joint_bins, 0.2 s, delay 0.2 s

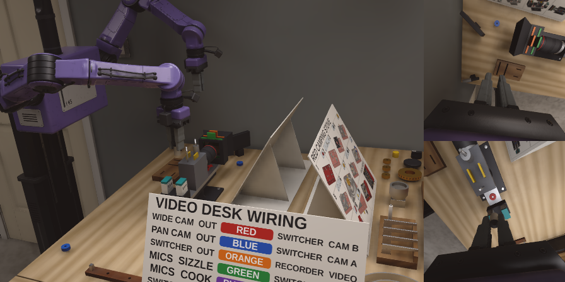R joints 114 23 58 74 90 93 -63, 593 -143 254, 0 -1 -100, 97 -24 0, 17. L joints 156 24 17 102 127 74 3, 500 250 322, 0 0 -100, 1 -100 0, 15. Torso joints 810. Base. Camera 1199 -1226 755, -38 85 -37, 92 38 -8

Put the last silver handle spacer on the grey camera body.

124 122 129 123 128 126 122 3 128 128 128 128 128 128 128 40 128 128 128 128
